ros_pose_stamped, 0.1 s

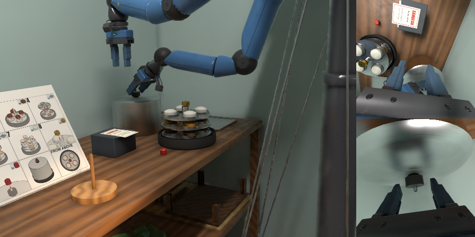R 670 -289 184, 70 -30 -65, 40 92 -1, 62. L 644 -110 312, 0 0 -100, 97 -25 0, 44. Base. Camera 55 1144 398, 28 -94 -22, -96 -28 -4
right_pose: {position: {x: 0.6699, y: -0.2892, z: 0.1837}, orientation: {x: 0.182, y: 0.889, z: -0.087, w: 0.412}}
right_gripper: {position: 0.0623}
left_pose: {position: {x: 0.6439, y: -0.1096, z: 0.3123}, orientation: {x: 0.790, y: 0.614, z: 0.000, w: 0.001}}
left_gripper: {position: 0.0443}
base: {forward: 0.0000, left: 0.0000, turn_left: 0.000}

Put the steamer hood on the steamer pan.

right_pose: {position: {x: 0.6722, y: -0.2904, z: 0.1723}, orientation: {x: 0.182, y: 0.889, z: -0.087, w: 0.412}}
left_pose: {position: {x: 0.6436, y: -0.1094, z: 0.3126}, orientation: {x: 0.790, y: 0.614, z: 0.000, w: 0.001}}
base: {forward: -0.0001, left: 0.0001, turn_left: 0.000}
